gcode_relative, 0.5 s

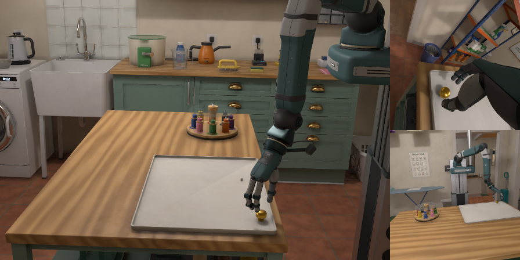R 351 405 918, 1 0 -100, 60 80 0, 52, tips 15 13 124, 24 80 125, 7 80 125. Base. Camera 399 1516 1469, 12 -94 -31, -99 -13 2

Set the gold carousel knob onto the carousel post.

G91 G1 X0.0 Y-0.2 Z-28.2 A0.0 B0.0 C0.0 S41.4
M100 (thumb) 0.1 3.5 0.0
M100 (index) 0.0 -4.3 0.0
M100 (middle) -1.0 -2.5 0.0
